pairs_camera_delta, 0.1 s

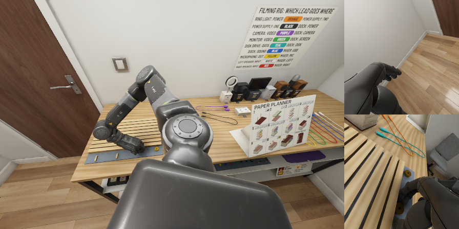R -205 200 656, -1 72 69, 100 3 -2, 34, tips 15 22 124, 24 71 125, 6 71 125, -10 40 66, -21 39 60. L -347 319 -183, -1 72 69, 97 16 -15, 96, tips 15 12 123, 21 -106 124, 4 -106 125, -13 -107 122, -28 -104 102. Base. Head -77 44. Camera 621, 1 -72 -69

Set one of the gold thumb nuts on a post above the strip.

R: position x=+0 y=+1 z=+1 rotation rx=-0.1 ry=+0.1 rz=-0.1 grip=-19 thumb thumb_x=+0 thumb_y=+4 thumb_z=+0 index index_x=+0 index_y=-4 index_z=+0 middle middle_x=+0 middle_y=-5 middle_z=+0 ring ring_x=+0 ring_y=+0 ring_z=+0 little little_x=+0 little_y=+0 little_z=-1 | L: position x=+0 y=+0 z=+0 | base forward=+0 left=+0 turn_left=+0.0
